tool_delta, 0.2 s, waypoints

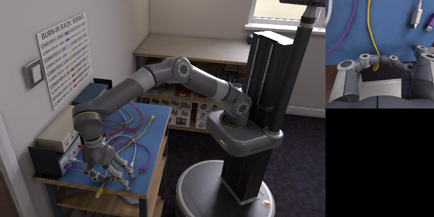R -192 744 689, 14 99 -2, 98 -14 -17, 0, tips 0 -12 159, 30 95 176, 0 8 162, -30 95 176. Base. Camera 756, 1 52 85, 100 -3 0

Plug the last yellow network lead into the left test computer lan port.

R500500500500500500501t500503496i500508496m500494495r500508496 B500500499
